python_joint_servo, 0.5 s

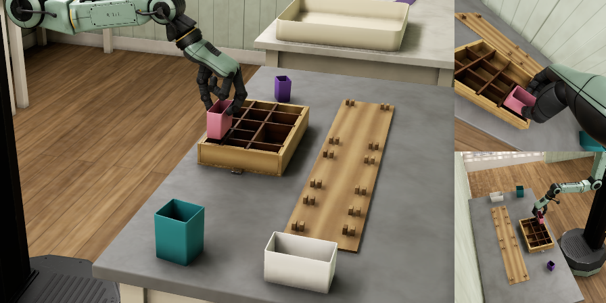R joints 3 -5 105 -1 -63 2, 549 -11 129, 0 0 -100, 100 -8 0, 33, tips 20 32 148, 30 84 150, 8 84 150, -14 51 67. Torso joints 835. Base. Camera 879 -1556 748, -18 89 -42, 98 21 2
arm.servo_j([0.057, -0.084, 1.833, -0.019, -1.106, 0.026])
arm.gripper.move(0.033)
arm.move_thumb(0.020, 0.032, 0.148)
arm.move_index(0.030, 0.084, 0.150)
arm.move_middle(0.008, 0.084, 0.150)
arm.move_ring(-0.014, 0.051, 0.067)
torso.move(0.835)
base.move(0.000, 0.000, 0.000)

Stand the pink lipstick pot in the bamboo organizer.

arm.servo_j([0.061, -0.104, 1.820, -0.014, -1.055, 0.024])
arm.gripper.move(0.018)
arm.move_thumb(0.021, 0.047, 0.144)
arm.move_index(0.029, 0.075, 0.148)
arm.move_middle(0.007, 0.076, 0.147)
